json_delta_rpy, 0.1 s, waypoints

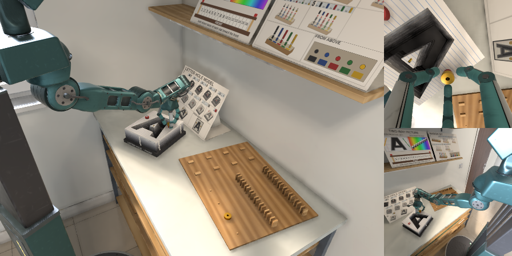R 626 45 951, 0 0 -100, 33 -94 0, 40, tips 0 -28 152, 25 14 152, -24 14 152. Base. Camera -273 -758 1713, 67 49 -55, 60 -80 1

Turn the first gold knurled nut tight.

{"arm": {"position": {"x": 0.0, "y": -0.1, "z": -1.5}, "rotation": {"roll": -0.2, "pitch": 0.0, "yaw": -0.8}, "grip": 0.26, "thumb": {"thumb_x": 0.0, "thumb_y": 2.5, "thumb_z": 0.0}, "index": {"index_x": -2.0, "index_y": -0.9, "index_z": 0.0}, "middle": {"middle_x": 2.0, "middle_y": -1.6, "middle_z": 0.0}}, "base": {"forward": -0.2, "left": 0.0, "turn_left": 0.0}}
